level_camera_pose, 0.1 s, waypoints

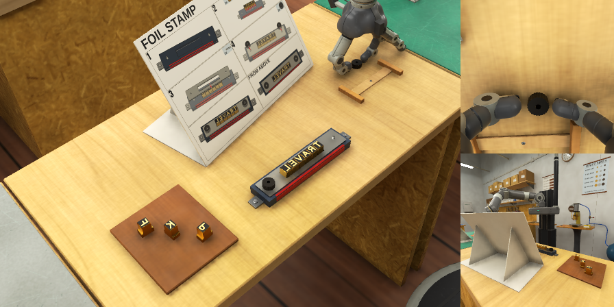R 255 878 1123, 0 100 0, 82 0 57, 35, tips 0 -31 158, 30 125 157, 0 28 160, -30 124 157. Camera 882, -5 72 69, 100 7 0
R564719531500600500582500557035t500500500i500500500m500500500r500500500

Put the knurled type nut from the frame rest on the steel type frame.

R564719531500600500583500556030t500505500i500501500m500496501
